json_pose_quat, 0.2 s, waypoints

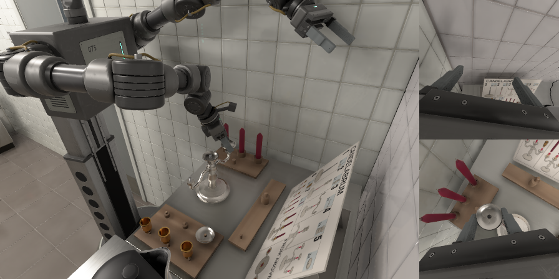R 558 -3 1023, 40 22 -89, 47 -88 0, 52. L 845 4 1371, 75 -40 -53, -46 -89 2, 110. Camera 742 -690 1507, -29 79 -54, 95 31 -5
{"right": {"position": [0.558, -0.003, 1.023], "rotation": [0.058, -0.943, -0.233, -0.229], "gripper": 0.052}, "left": {"position": [0.845, 0.004, 1.371], "rotation": [0.124, 0.851, -0.204, 0.469], "gripper": 0.110}}

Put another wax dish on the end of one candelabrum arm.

{"right": {"position": [0.557, -0.002, 1.018], "gripper": 0.049}}
